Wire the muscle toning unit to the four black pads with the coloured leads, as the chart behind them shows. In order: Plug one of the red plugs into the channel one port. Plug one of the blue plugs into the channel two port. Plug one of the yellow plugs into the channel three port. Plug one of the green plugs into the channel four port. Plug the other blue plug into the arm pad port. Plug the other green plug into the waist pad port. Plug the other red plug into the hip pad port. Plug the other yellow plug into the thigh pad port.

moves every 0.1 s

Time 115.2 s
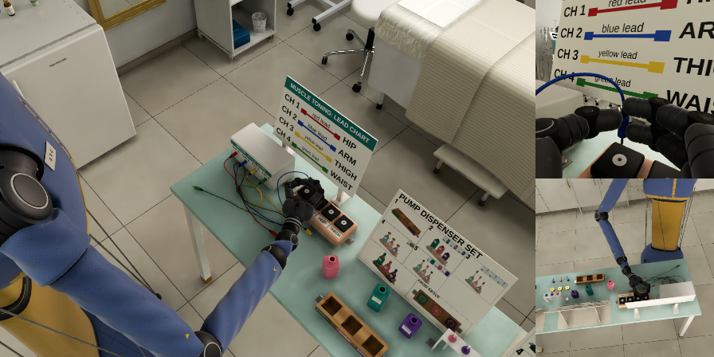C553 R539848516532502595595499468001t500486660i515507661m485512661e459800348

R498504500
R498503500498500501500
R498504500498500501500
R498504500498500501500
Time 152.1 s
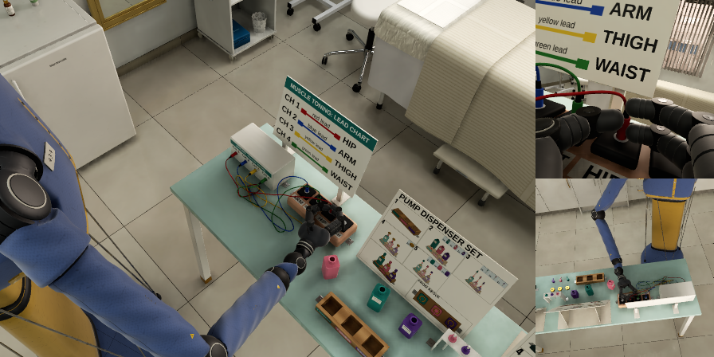C553 R559856494552500585584485448001t500488658i515510659m485512660e464795344

R498502500
R498500500
R498499500
R498498500
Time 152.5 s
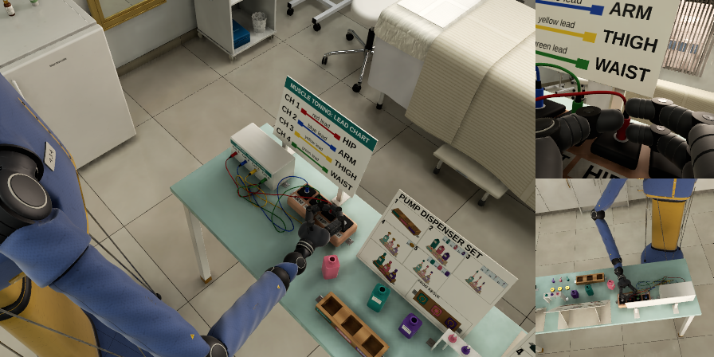C553 R559856494552501585584485448001t500487658i515510659m485512660e464795343

hold
hold
hold
R498498500t500518488i500486492m500484492
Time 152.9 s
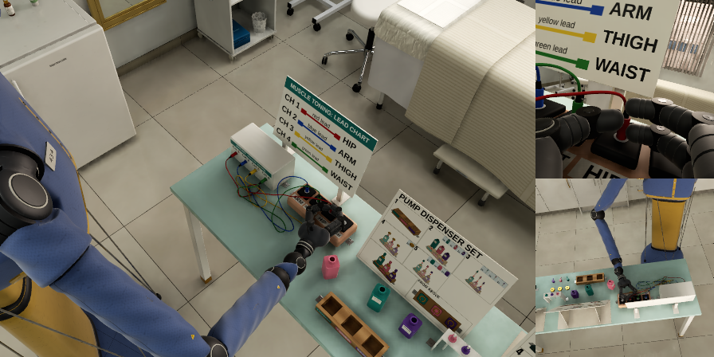C553 R559856494552501585584485448001t500488658i515510659m485512660e463795343

hold
R498498499
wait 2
Rm500484491
Rt500512492i500492495m500490494
Rt500500497i500503499m500501498
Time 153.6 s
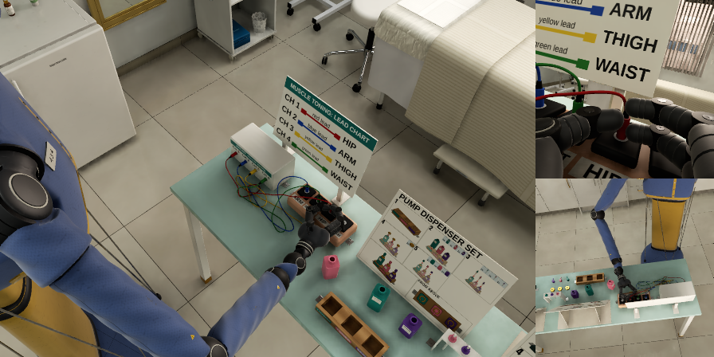C553 R559856494552500585584485448001t500487659i515510659m485512660e463795343

Rt500491500i500511501m500508500
Rt500490500i500511500m500509500
Rt500491501i500509501m500508501
Rt500496500i500503500m500503500
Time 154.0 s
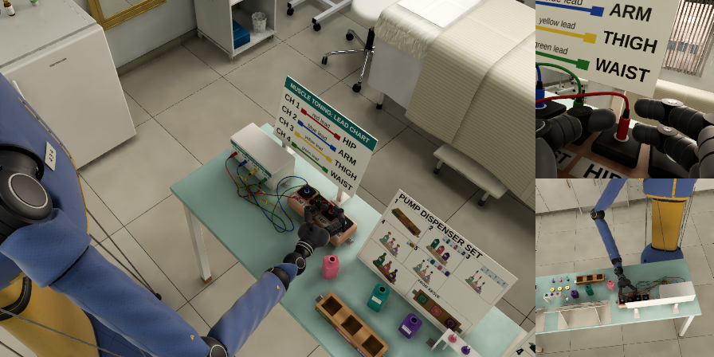C553 R559856494552501585584485448020t500478659i515520660m485520660e463794342

Rt500499500
hold
R498498500t500501500
R497497499
R495495494
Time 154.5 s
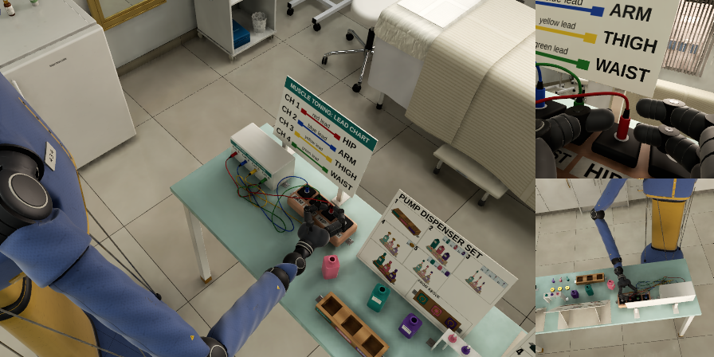C553 R558856493552501585584485448021t500477658i515521660m485521660e463794342

R492493490
R490492488497500498500
R491492489493500496500
R492493491487500493500e510480482
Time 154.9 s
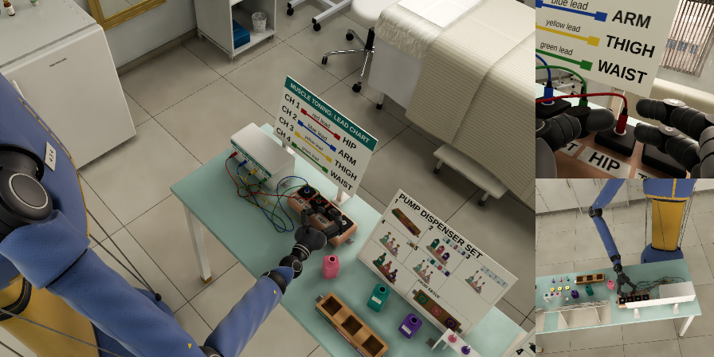C553 R555853488553503585584481449021t500478658i515521660m485521660e463791335

R491494493482500490500e514475482
R491495493478498488500e516471482
R490496493474497486500e517469483
R489496494472495485500e518468485
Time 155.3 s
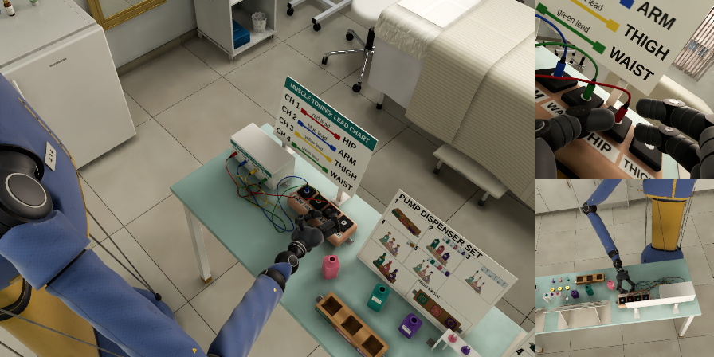C553 R552853485554520582578451461021t500478658i515521660m485521660e469779327

R488497495472494486500e518469488
R489497495472492487500e519469492
R489498495471491487500e519469495
R490499496472489488500e519470499
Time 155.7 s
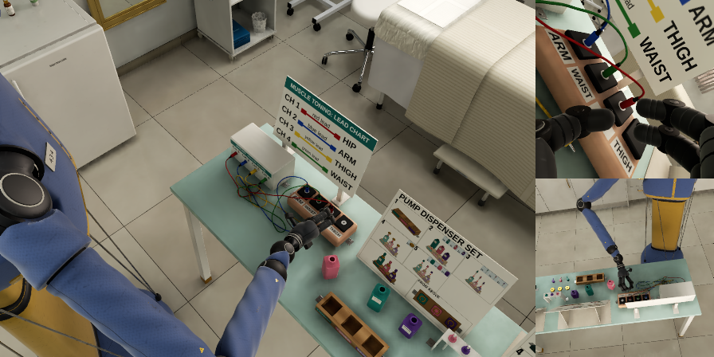C553 R547853482552541575567426495021t500478658i515521660m485521660e477767323

R490499497472488489500e519472503
R490499496472487489500e519472506
R489500497472486490500e520473510
R490500498473484492500e521475514
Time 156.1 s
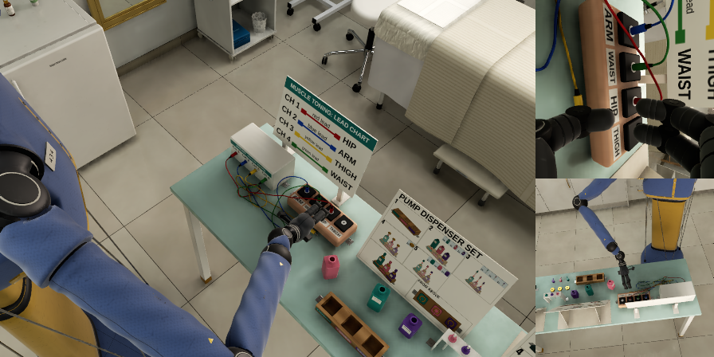C553 R543854480548561563550422537021t500478658i515521660m485521660e484755325

R490501499473483493500e522476519
R490502498474482494500e522476522
R490501499474481494500e522477526
R490502499475480496500e522478530
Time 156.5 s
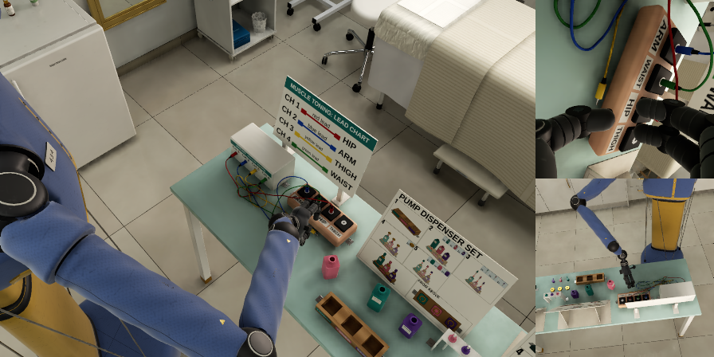C553 R539856478541577549526438574021t500478658i515521660m485521660e493746333

R490502500475479497500e522479535
R491503500475479498500e522480539
R491504500476478499500e521481542
R491505500477477501500e519482544
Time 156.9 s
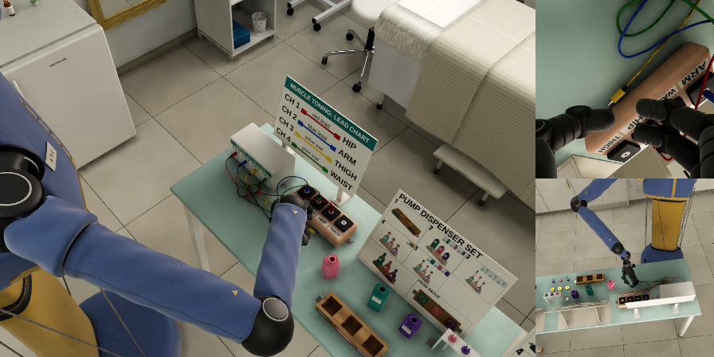C553 R536858476532589532495467594021t500478658i515521660m485521660e501737347

R491505500477476502500e517484547
R491506501478476503500e516484550
R491507502479476504500e514485552
R492507502480475506500
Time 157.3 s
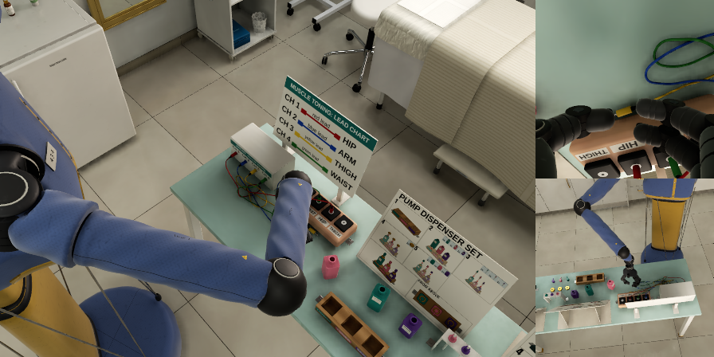C553 R532862475522597514460496592021t500478658i515521660m485521660e507730366

R493508502481476507500
R494509502484479507500
R496508502487483506500
R497509502491488505500
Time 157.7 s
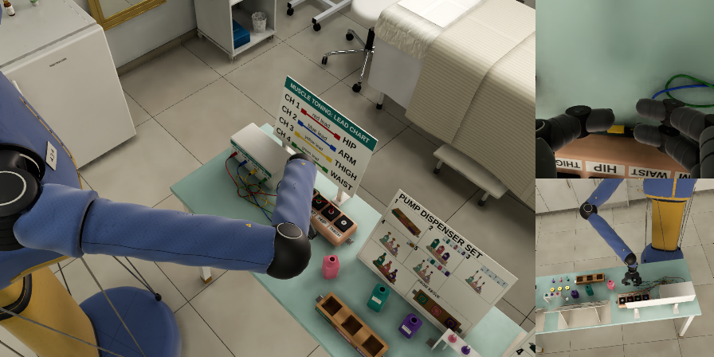C553 R530866475512599496433511573021t500478658i515521660m485521660e510727383

R497509502494492504500
R498505501497496502500
hold
hold
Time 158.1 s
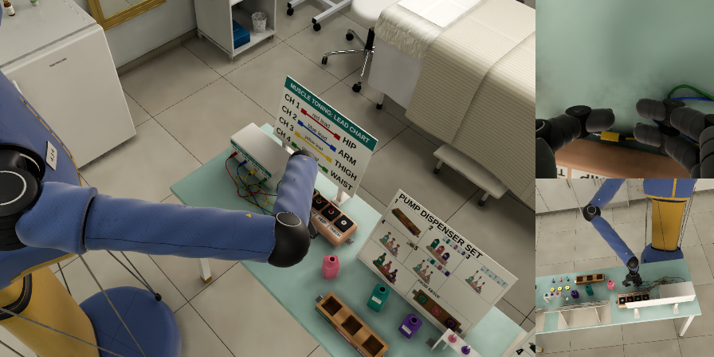C553 R530868475508599492427512567021t500478658i515521660m485521660e509728389

hold
R498499501
hold
R498500501
hold
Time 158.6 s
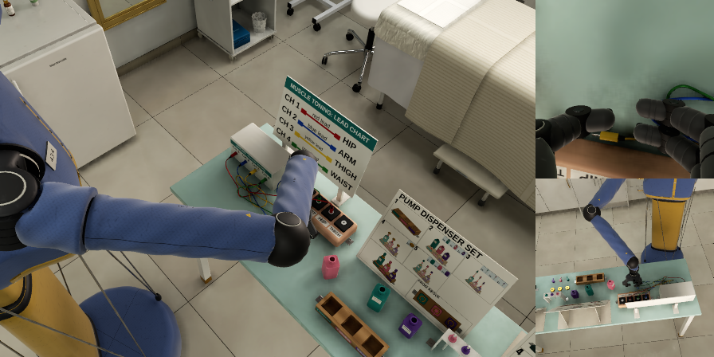C553 R530869475508599492427512567021t500478658i515521660m485521660e509728389

hold
hold
R501500505
R502501510t500504498i500496498m500496498
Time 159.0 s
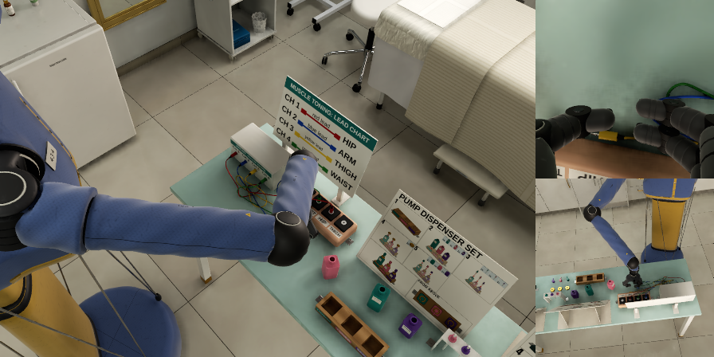C553 R530869476508599492427512567020t500478658i515521660m485521660e509729390

R502501512t500503500i500497500m500497500
R502501512t500504499i500497499m500497499
R502501511500500499500t500509496i500493497m500492497
R502501511t500499500i500499500m500499500
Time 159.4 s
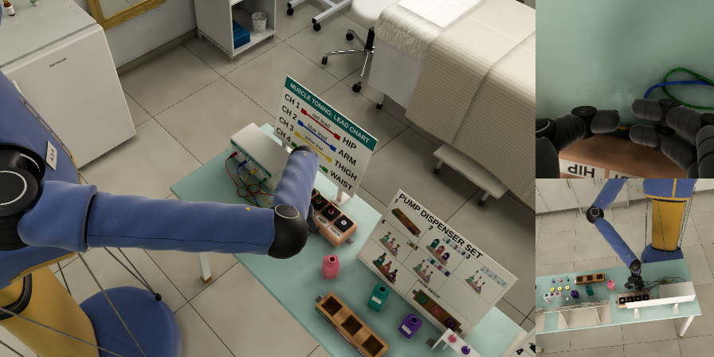C553 R532870481509599492427512567007t500485656i515515658m485515658e509730395

R502501512t500504499i500495499m500496499
R502500511t500496503i500503502m500503502e499501515
R501499507t500502500i500499500m500498500
Rt500497502i500502502m500502502
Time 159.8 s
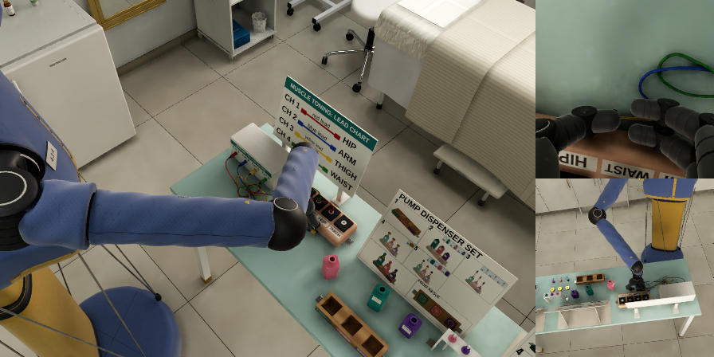C553 R533871485509599492427512567008t500484657i515515659m485515659e508730400

hold
hold
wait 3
R499498500
hold
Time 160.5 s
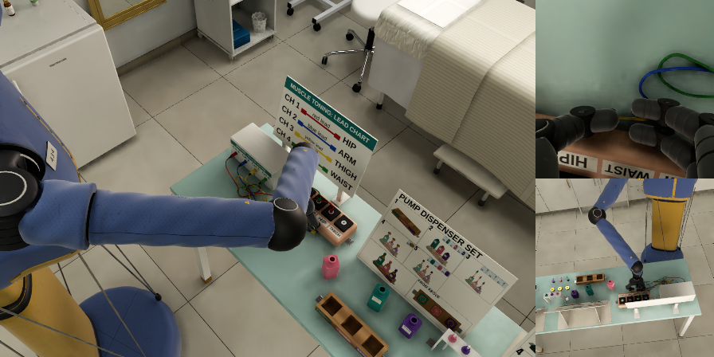C553 R533871485509599492427512567012t500482658i515516660m485516660e508730400

hold
hold
R499500501
R500502502499499500500
R500504502
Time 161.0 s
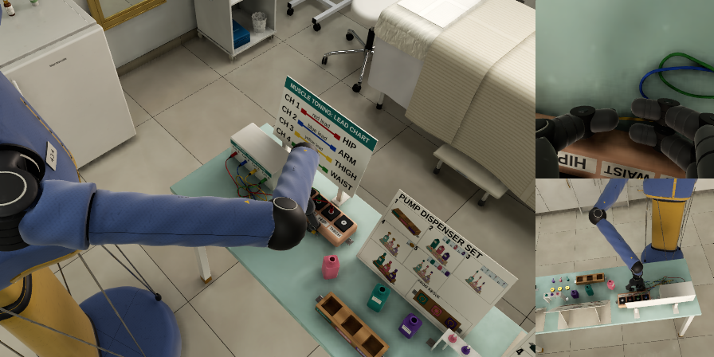C553 R533872485509599491426512566012t500482659i515516660m485516660e508730401

R500504502
R500504501
R499503501
R499504500
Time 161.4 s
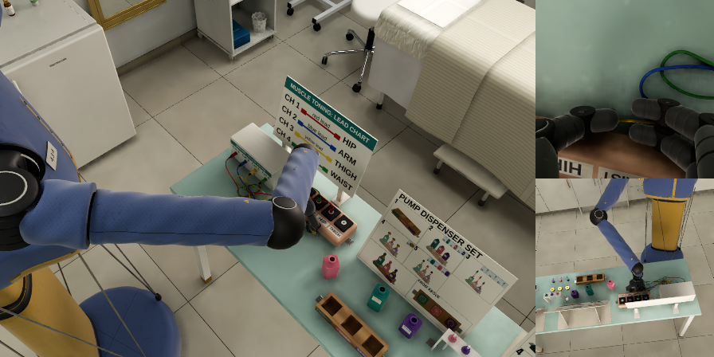C553 R533874485509599491426512566012t500482659i515516660m485516660e508732402

R499504500
R499503501
R499501501
Ri500501500
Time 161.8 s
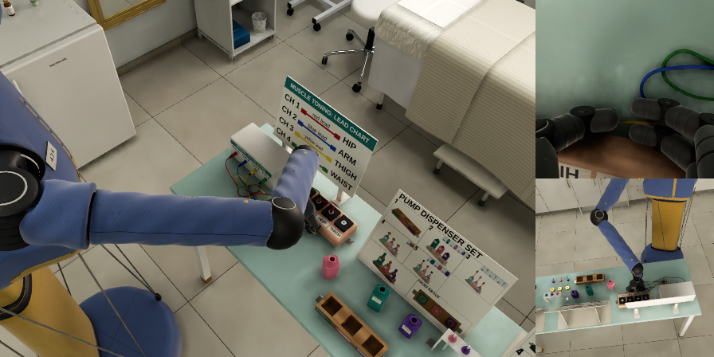C553 R534876485509599491426513566011t500482658i515516660m485516660e507733402

hold
hold
R495499497500503499500t500495500i500506501m500506500
R492498493499506498500t500494500i500507501m500507500
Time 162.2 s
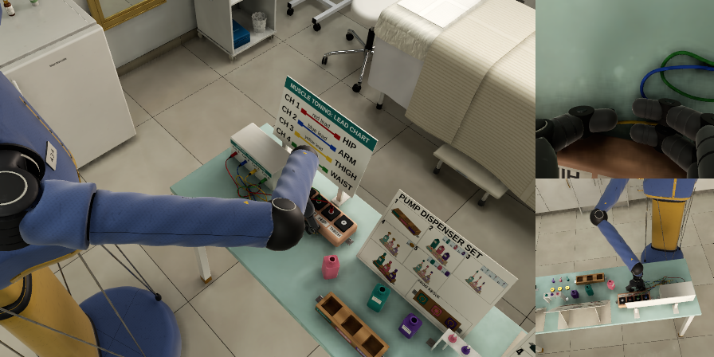C553 R533876484510599491428513569017t500479658i515518660m485519660e507733402

R490499490498507497500t500496500i500507501
R488499489497508497500t500499500i500505501
R487499487497509498500t500501500m500500501
R486499486498509498500m500499500
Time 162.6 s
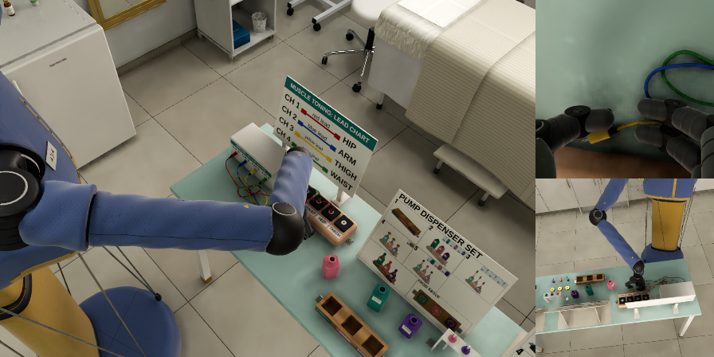C553 R529875479512598486438518576023t500477658i515523660m485522660e507734399

R486500486498509499500
R486500486499509500500
R487500486499509500500i500501501
R488500487499508500500e500501494
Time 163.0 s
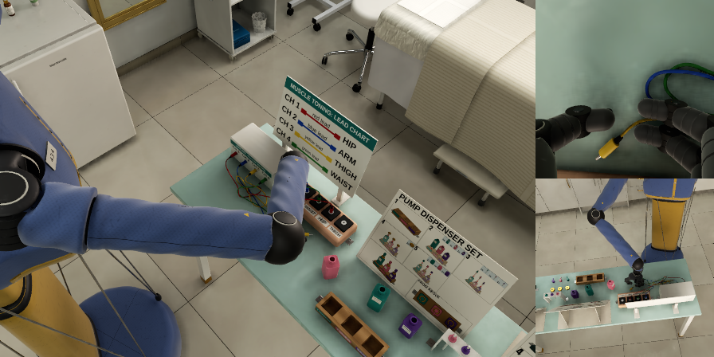C553 R523875473510598484449519584022t500478658i515523660m485522660e507736394

R489500490499507500500i500500501e500500496
R491499492500506499500i500500501e499503494
R494492495i500499501
R497485498500503500500
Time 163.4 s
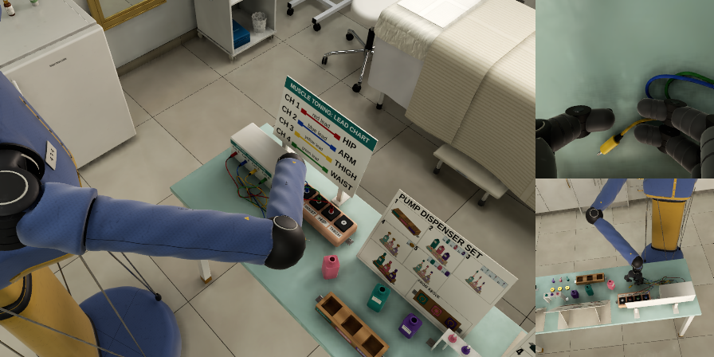C553 R521873470510598484455519587022t500478658i515522660m485522660e508735391

R499486500501507500500
R499490502502513499500i500499500
R499493502503520498500
R498494502505524498500
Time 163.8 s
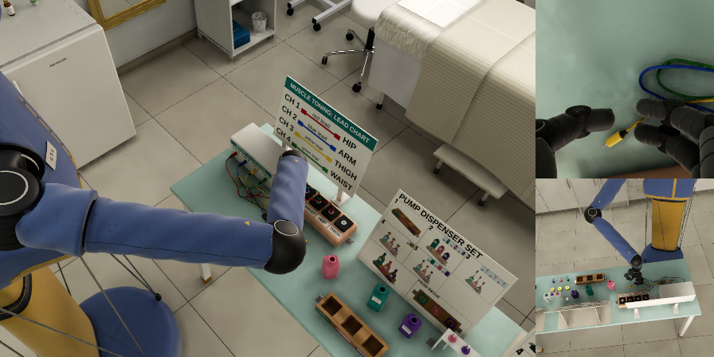C553 R521870471508599486477516596021t500478658i515521661m485522660e508735388

R498495502506528498500
R499496502506530498500e498508488
R499496503505531498500
R499497503505531499500
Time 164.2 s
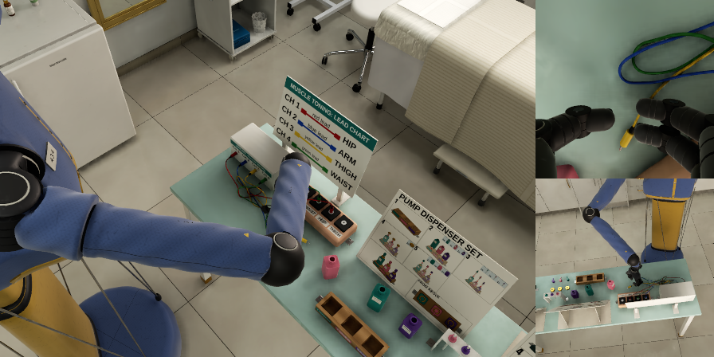C553 R521868472505599491522508597021t500478658i515521661m485522660e507738382

R499499503505531500500
R499500502505530500500
R500500501505526500500
R500502500504522500500e496508490
